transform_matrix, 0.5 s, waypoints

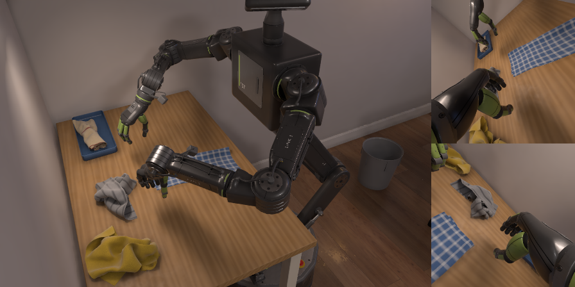R 469 -187 904, 1 -1 -100, 98 20 0, 45, tips 15 17 124, 21 77 126, 4 77 125, -13 77 122, -28 80 109. L 471 95 887, 0 0 -100, -13 99 0, 45, tips 15 -17 125, 21 -77 125, 4 -77 125, -13 -77 121, -27 -79 109. Base. Camera 622 916 1672, -31 -73 -60, -91 42 -4
right matrix: -0.202 0.979 0.005 0.469 0.979 0.202 -0.010 -0.187 -0.011 0.003 -1.000 0.904; gripper: 0.045; thumb: 0.015 0.017 0.124; index: 0.021 0.077 0.126; middle: 0.004 0.077 0.125; ring: -0.013 0.077 0.122; little: -0.028 0.080 0.109
left matrix: -0.992 -0.127 -0.003 0.471 -0.127 0.992 0.001 0.095 0.003 0.001 -1.000 0.887; gripper: 0.045; thumb: 0.015 -0.017 0.125; index: 0.021 -0.077 0.125; middle: 0.004 -0.077 0.125; ring: -0.013 -0.077 0.121; little: -0.027 -0.079 0.109
base: 0.000 0.000 0.000

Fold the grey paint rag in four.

right matrix: -0.202 0.979 0.005 0.470 0.979 0.203 -0.009 -0.188 -0.010 0.003 -1.000 0.903
left matrix: -1.000 0.009 -0.009 0.559 0.009 1.000 -0.012 0.042 0.009 -0.012 -1.000 0.806; gripper: 0.044; index: 0.021 -0.076 0.125; middle: 0.004 -0.076 0.125
